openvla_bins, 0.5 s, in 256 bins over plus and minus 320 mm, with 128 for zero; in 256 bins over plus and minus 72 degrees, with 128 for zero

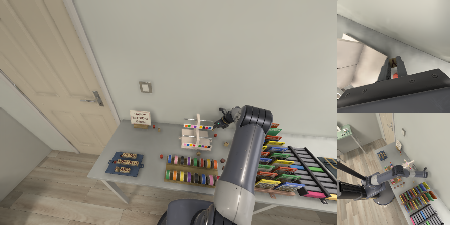R 358 120 898, -36 52 77, 81 -23 54, 17. Base. Camera 730, 0 -76 -65

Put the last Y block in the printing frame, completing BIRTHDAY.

142 110 98 125 132 113 0 128 128 128
